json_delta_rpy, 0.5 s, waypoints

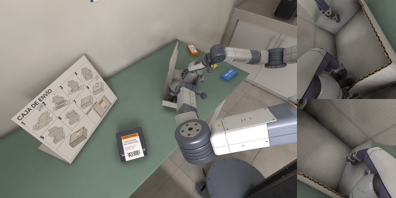R 587 -29 54, -2 -12 -99, 89 45 -7, 96, tips 15 -12 123, 24 106 124, 8 108 126, -10 40 65, -21 39 59. L 561 167 31, 19 14 -97, -65 76 -2, 0, tips 13 -36 123, 21 -49 123, 5 -47 122, -10 -44 54, -22 -42 50. Base. Camera 185 711 764, 49 -45 -75, -68 -73 0

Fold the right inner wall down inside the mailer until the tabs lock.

{"right": {"position": {"x": 6.5, "y": -3.7, "z": -14.7}, "rotation": {"roll": -0.6, "pitch": 0.8, "yaw": -1.2}, "thumb": {"thumb_x": -0.1, "thumb_y": 0.3, "thumb_z": 0.6}, "index": {"index_x": -0.1, "index_y": 0.1, "index_z": 0.0}, "middle": {"middle_x": -6.7, "middle_y": -0.6, "middle_z": 0.1}, "ring": {"ring_x": 0.0, "ring_y": 1.0, "ring_z": 1.0}, "little": {"little_x": 0.3, "little_y": 0.0, "little_z": 0.1}}, "left": {"position": {"x": -3.7, "y": 5.7, "z": -29.1}, "rotation": {"roll": 0.0, "pitch": 1.4, "yaw": 0.3}, "thumb": {"thumb_x": 5.8, "thumb_y": -34.1, "thumb_z": -17.1}, "index": {"index_x": -1.1, "index_y": 12.8, "index_z": -6.3}, "middle": {"middle_x": -0.6, "middle_y": 13.8, "middle_z": -7.9}, "ring": {"ring_x": -0.1, "ring_y": -0.1, "ring_z": 1.4}, "little": {"little_x": 0.5, "little_y": 0.0, "little_z": 0.2}}}
